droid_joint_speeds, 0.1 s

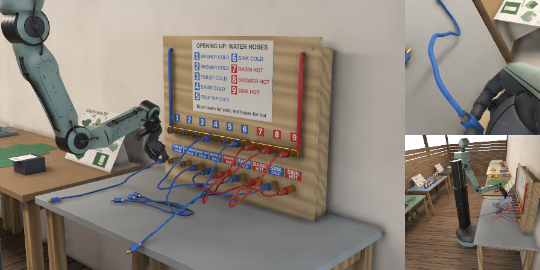R joints -29 16 91 19 -78 -91, 576 324 141, 54 -7 -84, -28 93 -26, 5, tips 23 38 128, 25 70 130, 8 54 75, -14 52 67. Torso joints 781. Base. Camera 158 -1727 683, 27 94 -20, 96 -28 -1

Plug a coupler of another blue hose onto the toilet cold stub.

[0.14, 0.21, -0.23, 0.20, -0.22, -0.59, 1.00, 0.000, 0.000, 0.000, 0.000, 0.000, 0.000, 0.000, 0.000, 0.000, 0.000, 0.000, 0.000, 0.000, 0.000, 0.000, 0.00]
